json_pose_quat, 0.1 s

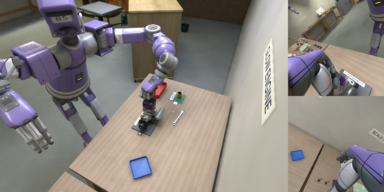R 447 -381 385, 0 0 -100, 100 0 0, 96, tips 15 -12 123, 21 106 124, 4 106 125, -13 107 122. L 474 123 160, 0 0 -100, 29 96 0, 4, tips 18 -33 106, 18 -61 108, 6 -43 74, -10 -40 66. Base. Camera 876 -425 796, -46 58 -68, 79 61 -1
{"right": {"position": [0.447, -0.381, 0.385], "rotation": [0.001, 0.707, 0.707, 0.000], "gripper": 0.096, "thumb": [0.015, -0.012, 0.123], "index": [0.021, 0.106, 0.124], "middle": [0.004, 0.106, 0.125], "ring": [-0.013, 0.107, 0.122]}, "left": {"position": [0.474, 0.123, 0.160], "rotation": [0.001, -0.148, -0.989, 0.000], "gripper": 0.004, "thumb": [0.018, -0.033, 0.106], "index": [0.018, -0.061, 0.108], "middle": [0.006, -0.043, 0.074], "ring": [-0.010, -0.040, 0.066]}, "base": [0.000, 0.000, 0.000]}

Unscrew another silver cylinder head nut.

{"left": {"position": [0.473, 0.122, 0.158], "rotation": [0.001, -0.390, -0.921, -0.001], "ring": [-0.010, -0.041, 0.066]}}
